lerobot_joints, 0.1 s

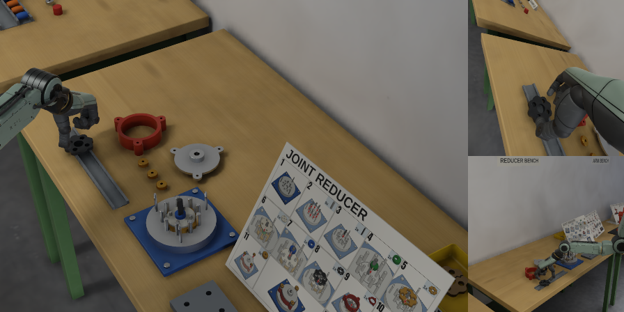R joints -63 5 84 5 -53 -8, 296 486 864, 0 -1 -100, 36 93 -1, 39, tips 20 16 139, 20 96 140, 8 52 89, -13 49 80. Torso joints 825. Base. Camera 616 -888 1975, 4 75 -66, 100 -5 0
{"j1.pos": -62.6, "j2.pos": 4.8, "j3.pos": 84.4, "j4.pos": 4.6, "j5.pos": -52.8, "j6.pos": -7.9, "grip.pos": 33, "thumb_x.pos": 19.6, "thumb_y.pos": 16.4, "thumb_z.pos": 138.7, "index_x.pos": 20.0, "index_y.pos": 95.7, "index_z.pos": 140.2, "middle_x.pos": 7.6, "middle_y.pos": 52.4, "middle_z.pos": 89.3, "ring_x.pos": -13.4, "ring_y.pos": 48.5, "ring_z.pos": 79.8, "t1.pos": 824.9, "forward.pos": 0.0, "left.pos": 0.0, "turn_left.pos": 0.0}

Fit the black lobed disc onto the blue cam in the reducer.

{"j1.pos": -62.6, "j2.pos": 5.1, "j3.pos": 82.3, "j4.pos": 4.3, "j5.pos": -51.0, "j6.pos": -7.4, "grip.pos": 34, "thumb_x.pos": 19.5, "thumb_y.pos": 16.2, "thumb_z.pos": 138.7, "index_x.pos": 20.1, "index_y.pos": 95.1, "index_z.pos": 140.3, "middle_x.pos": 7.4, "middle_y.pos": 52.4, "middle_z.pos": 88.4, "ring_x.pos": -13.4, "ring_y.pos": 48.5, "ring_z.pos": 79.9, "t1.pos": 824.9, "forward.pos": 0.0, "left.pos": 0.0, "turn_left.pos": 0.0}
